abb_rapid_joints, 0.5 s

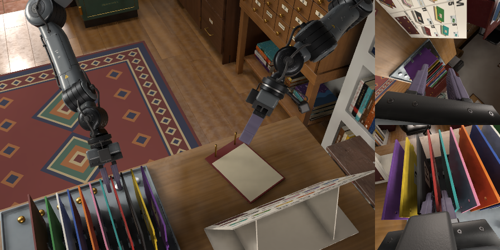R joints 36 46 -68 78 -8 -16 66, 627 -270 131, 72 26 -64, 34 -94 0, 19. L joints 52 36 -52 92 -54 -24 1, 635 95 343, 52 -49 -70, 70 -22 67, 40. Torso joints 641. Base. Camera 1271 -58 1081, -68 1 -73, 3 100 -2
T_ROB_R: MoveAbsJ [36.3,46.4,-68.5,77.8,-7.9,-15.5,65.7], vmax, fine, tool0;
T_ROB_R: g_MoveTo 19.0;
T_ROB_L: MoveAbsJ [52.5,35.8,-51.6,91.7,-54.3,-24.4,0.8], vmax, fine, tool0;
T_ROB_L: g_MoveTo 40.4;
Set_torso [641.2];
Set_base [0.0,0.0,0.0];

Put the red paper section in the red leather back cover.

T_ROB_R: MoveAbsJ [36.4,46.7,-68.3,78.4,-8.2,-15.8,65.9], vmax, fine, tool0;
T_ROB_R: g_MoveTo 0.0;
T_ROB_L: MoveAbsJ [52.2,36.0,-51.6,91.7,-54.0,-24.4,0.6], vmax, fine, tool0;
Set_base [0.0,0.1,0.0];
